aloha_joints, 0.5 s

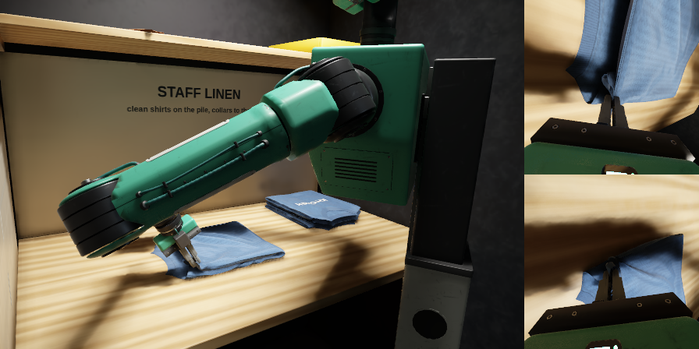R joints 74 -13 -114 29 -94 94 -100, 666 -17 49, -16 -49 -86, -50 -71 49, 4. L joints 56 41 -84 100 89 -65 21, 471 102 47, -26 -42 -87, -45 -75 49, 4. Torso joints 733. Base. Camera -87 849 493, 42 -88 -21, -90 -44 4
[0.970, 0.710, -1.475, 1.751, 1.552, -1.135, 0.375, 0.04, 1.285, -0.232, -1.990, 0.514, -1.643, 1.637, -1.750, 0.04, 0.733, 0.000, 0.000, 0.000]

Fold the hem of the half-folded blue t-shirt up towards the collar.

[0.968, 0.711, -1.474, 1.744, 1.558, -1.135, 0.365, 0.02, 1.278, -0.247, -1.994, 0.484, -1.647, 1.637, -1.762, 0.02, 0.733, 0.000, 0.000, 0.000]
